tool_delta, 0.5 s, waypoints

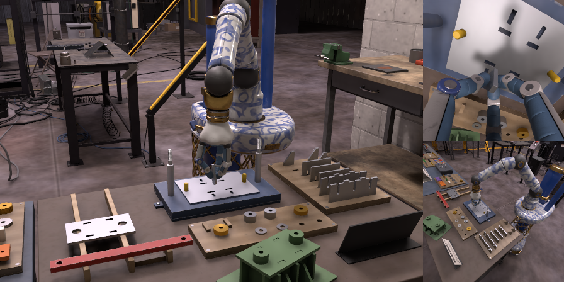R 11 479 1111, -3 100 -2, 97 4 25, 1, tips 0 -13 146, 6 4 145, -5 3 146. Base. Camera 1388, 0 33 94, 100 0 0

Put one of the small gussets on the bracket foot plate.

R487496519501499489501t500514493i484490489m516490488 B500500500
